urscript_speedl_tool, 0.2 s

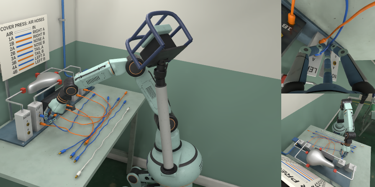R -429 820 1239, -50 86 3, -6 0 -100, 3, tips 0 -15 147, 6 2 149, -6 1 149. Base. Camera 919, 4 44 90, 100 -10 0

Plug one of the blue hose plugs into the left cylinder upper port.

speedl(in_tool([0.000, 0.000, 0.000, 0.00, 0.00, 0.00]), a=5)
rq_move(255)
set_thumb([0.000, 0.015, 0.002])
set_index([0.000, 0.000, 0.000])
set_middle([0.000, 0.000, 0.000])
set_base([0.000, 0.000, 0.00])
